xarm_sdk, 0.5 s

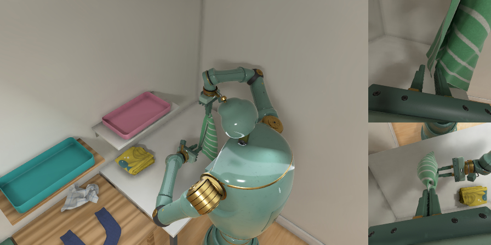R 372 -192 1175, -1 0 -100, 0 100 0, 3. L 390 -144 932, 1 -97 -26, -100 -1 0, 22. Base. Camera -258 732 2106, 48 -56 -67, -75 -66 1
right.set_servo_cartesian([371.8, -191.6, 1174.9, -179.9, -0.5, 179.7])
right.set_gripper_position(19)
left.set_servo_cartesian([389.7, -143.8, 932.0, -179.2, -74.9, -90.4])
left.set_gripper_position(169)
base.move(0.0, 0.0, 0.0)

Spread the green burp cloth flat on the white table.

right.set_servo_cartesian([371.8, -191.5, 1175.0, -179.9, -0.5, 179.8])
right.set_gripper_position(0)
left.set_servo_cartesian([389.0, -145.9, 931.8, -179.2, -74.8, -90.3])
base.move(0.3, 0.0, 0.0)
